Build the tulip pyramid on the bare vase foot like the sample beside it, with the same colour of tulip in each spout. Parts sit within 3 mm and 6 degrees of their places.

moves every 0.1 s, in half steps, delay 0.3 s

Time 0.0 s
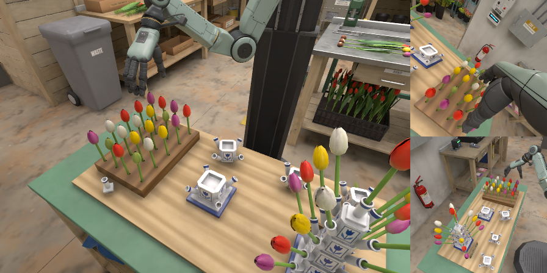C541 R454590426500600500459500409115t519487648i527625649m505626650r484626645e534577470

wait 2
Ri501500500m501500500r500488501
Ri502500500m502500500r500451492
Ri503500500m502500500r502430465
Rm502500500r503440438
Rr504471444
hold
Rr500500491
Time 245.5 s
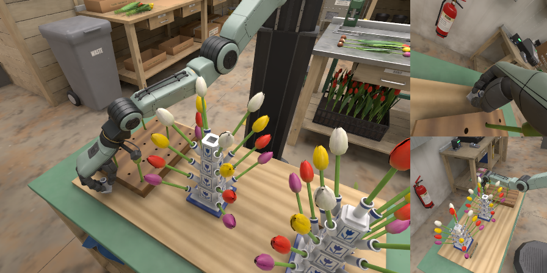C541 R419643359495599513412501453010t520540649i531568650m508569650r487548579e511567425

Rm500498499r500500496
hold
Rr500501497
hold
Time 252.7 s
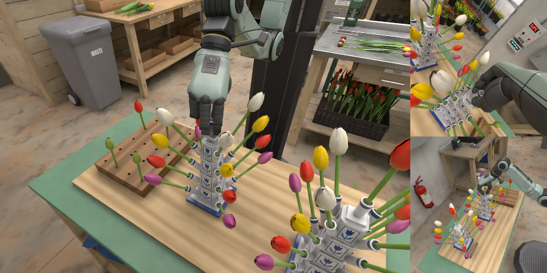C541 R505583355494600501478499403008t520542649i531568650m508569649r487551570e552567447

hold
R500502500
hold
hold
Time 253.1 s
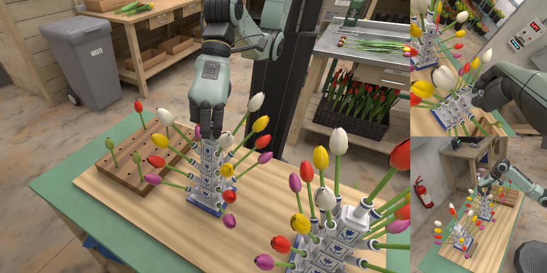C541 R505586355494600501477499403008t520542649i531568650m508569649r487551570e553568448

Rt500503499i500498499m500499500
Rt500499500i500501500m500499500
Rm500501500
hold
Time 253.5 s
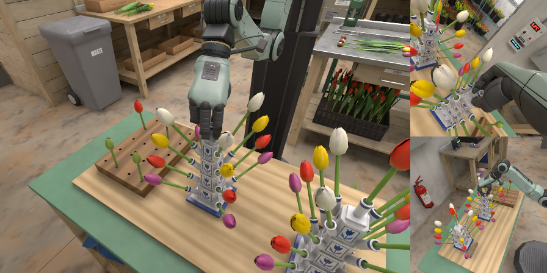C541 R504586355494600501477499403008t520542649i531568650m508569649r487551570e553568448

Rt500499500i500501500m500502500
Ri500502500m500502500
Rt500495500i500506500m500506500r500500501
Rt500493500i500510500m500509500r500499505
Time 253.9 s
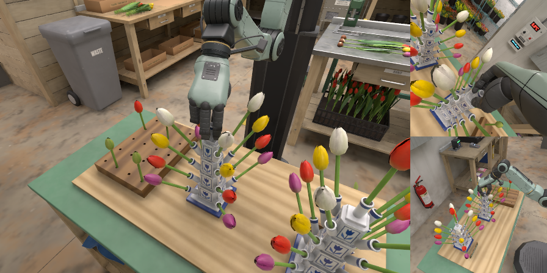C541 R505586355494600501477499403011t520540649i531569651m508570649r487551570e553568448

Rt500491500i500511500m500510500r500499506
Rt500495500m500506501r500499506
Rr500499505
hold
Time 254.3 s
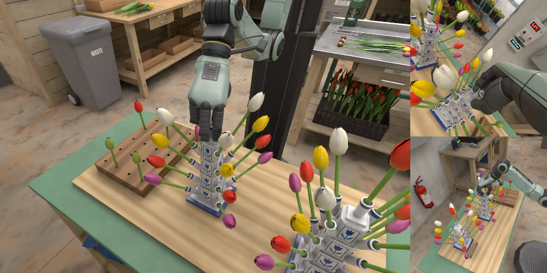C541 R505586355494600501477499403024t519534649i531576650m508578650r487550573e553568448

Rr500499502
Rr500500501
R500494500
R500484500
R500468500
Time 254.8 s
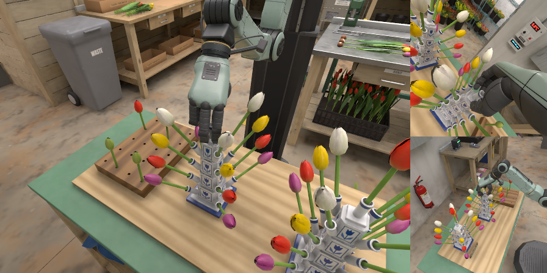C541 R505586355494600501477499403032t519531649i531582650m508582650r487549579e553568448

R502454499
R498454501t500497500i500502500m500502500
R495466504499500498500t500495500i500505500m500505500
R482468510497500500500
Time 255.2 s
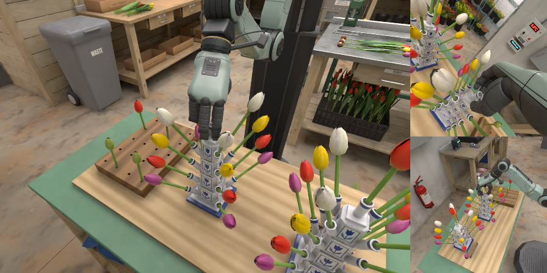C541 R505582355494600501477499403032t519531649i531582650m508582650r487549579e552567447

R463464518
R444460530498498501500
R429462546496500501500
R425476559494502499500
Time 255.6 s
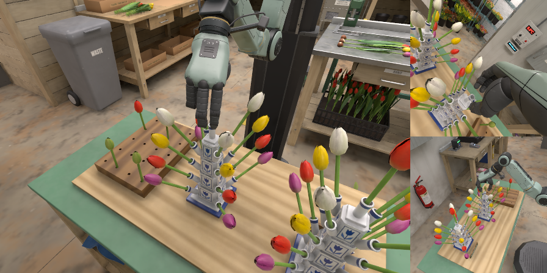C541 R503574356494600499477498403040t519527649i531586650m508586650r487549579e549566444

R425494569493502498500
R430514576490504498500
R437532578489504499500
R444544580489504499500
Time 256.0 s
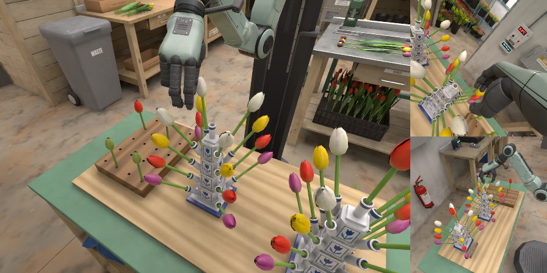C541 R488566365493600496477495403042t519526649i531587650m508587650r487549579e541564446

R447548580489504499500
R447550580489502499500
R445552579489502499500
R447552577489502499500
